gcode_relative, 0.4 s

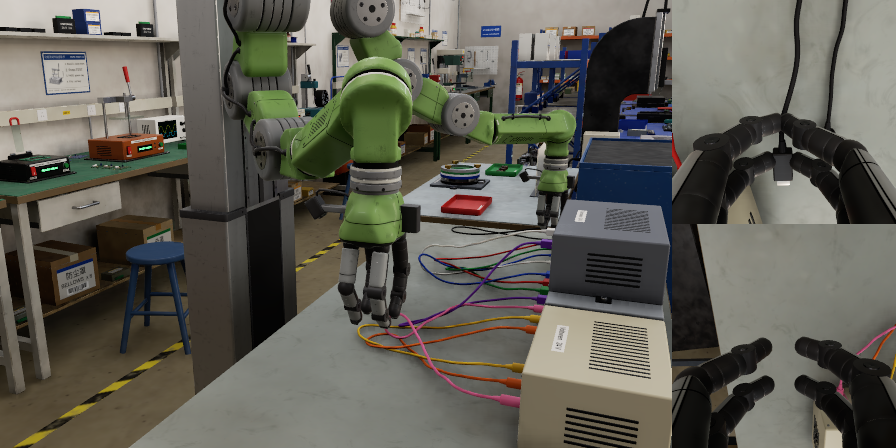R 359 -439 192, 0 -1 -100, -1 100 -1, 18, tips 19 -17 146, 18 17 147, -18 17 147, -18 -17 147. L 463 572 61, 1 0 -100, 20 98 0, 0, tips 18 2 147, 18 -7 146, -18 -14 146, -18 13 146. Base. Camera 617 -1108 487, -41 88 -25, 91 42 -2

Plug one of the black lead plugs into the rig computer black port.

T1 G91 G1 X0.0 Y0.0 Z0.0 A0.0 B0.0 C0.0 S18.3
T2 G91 G1 X-0.1 Y-0.7 Z7.0
